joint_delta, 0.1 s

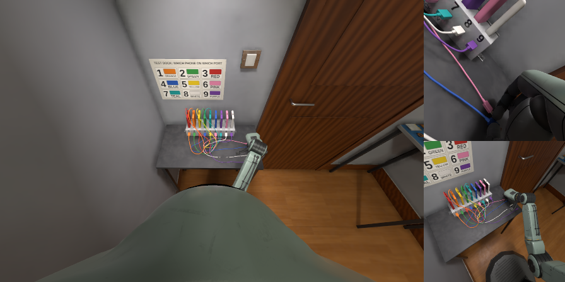R joints 28 10 101 9 -67 -33, 610 -244 793, 10 -25 -96, 100 1 10, 0, tips 23 42 128, 24 69 130, 8 53 78, -14 50 69. Torso joints 603. Base. Camera 102 2 1573, 58 1 -82, 2 -100 0

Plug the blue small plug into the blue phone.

R536543460539452475500t500502500i500498500m500500503r500500501 B500500500
